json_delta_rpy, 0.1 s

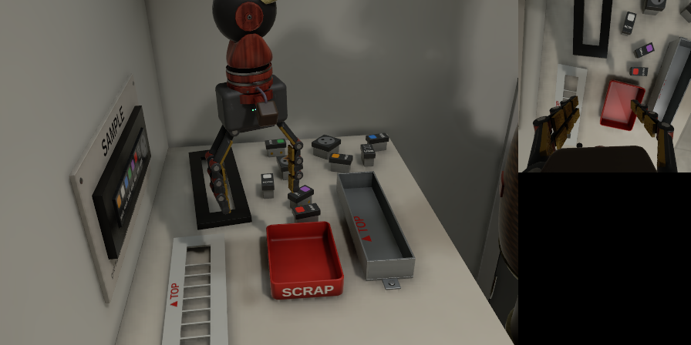R 572 340 130, -1 -1 -100, -76 -65 1, 104. Camera 301 942 544, 35 -79 -50, -92 -38 -5

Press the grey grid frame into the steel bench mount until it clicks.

{"arm": {"position": {"x": 9.8, "y": 22.3, "z": -6.8}, "rotation": {"roll": 0.5, "pitch": 0.2, "yaw": -2.3}}}
